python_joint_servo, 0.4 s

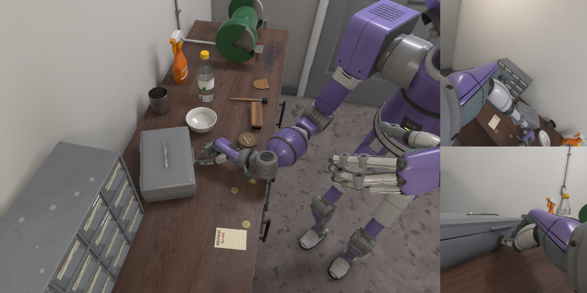R joints 26 13 -7 97 -66 -76 113, 491 -404 31, 56 -52 -65, -9 -81 58, 0, tips 34 40 124, 19 53 124, 6 44 74, -10 40 66. L joints 100 40 -31 114 -99 72 -92, 490 29 499, -5 -90 -44, -100 4 2, 96, tips 15 12 123, 21 -106 124, 4 -106 125, -13 -107 122. Torso joints 434. Camera 850 127 858, -40 -50 -77, -78 63 0
right.servo_j([0.446, 0.225, -0.126, 1.691, -1.149, -1.333, 1.971])
right.gripper.move(0.000)
right.move_thumb(0.034, 0.040, 0.124)
right.move_index(0.019, 0.053, 0.124)
right.move_middle(0.006, 0.044, 0.074)
right.move_ring(-0.010, 0.040, 0.066)
left.servo_j([1.737, 0.699, -0.540, 1.996, -1.733, 1.258, -1.613])
left.gripper.move(0.096)
left.move_thumb(0.015, 0.012, 0.123)
left.move_index(0.021, -0.106, 0.124)
left.move_middle(0.004, -0.106, 0.125)
left.move_ring(-0.013, -0.107, 0.122)
torso.move(0.434)

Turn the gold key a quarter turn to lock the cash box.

right.servo_j([0.494, 0.211, -0.143, 1.654, -1.118, -1.432, 2.124])
right.move_thumb(0.034, 0.061, 0.115)
right.move_index(0.020, 0.039, 0.117)
